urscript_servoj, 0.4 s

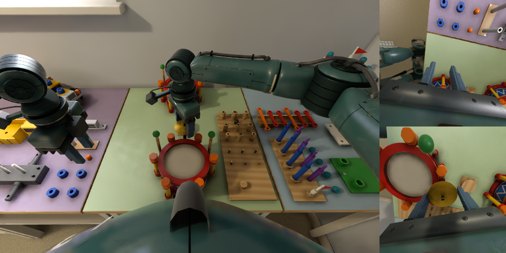R joints 85 9 -92 80 85 -87 -48, 477 17 140, 1 -1 -100, 88 48 0, 69. L joints 108 70 -110 129 93 -84 -33, 345 269 189, 0 0 -100, 100 -2 0, 36. Torso joints 369. Base. Head 0 48. Camera 108 0 547, 67 0 -74, 0 -100 0
servoj([1.4828, 0.1564, -1.6022, 1.3891, 1.4828, -1.5151, -0.8324]) # right
rq_move(95) # right
servoj([1.8918, 1.2139, -1.9243, 2.2578, 1.6226, -1.4589, -0.5673]) # left
rq_move(173) # left
set_torso([0.369])
set_base([0.000, 0.000, 0.0000])
set_head([-0.0002, 0.8382])

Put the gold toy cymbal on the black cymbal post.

rq_move(57) # right
